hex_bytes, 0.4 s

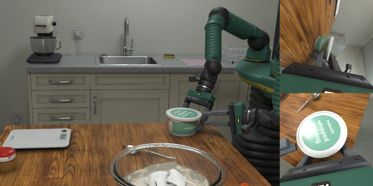R 216 485 1338, -36 86 -36, -70 0 71, 89. L 267 424 1256, -80 21 56, -17 -98 12, 24. Base. Camera 1401, 1 26 97, 100 -3 0

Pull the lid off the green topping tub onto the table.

8008008008008008003D983F82D9017E37E2803C89800800800
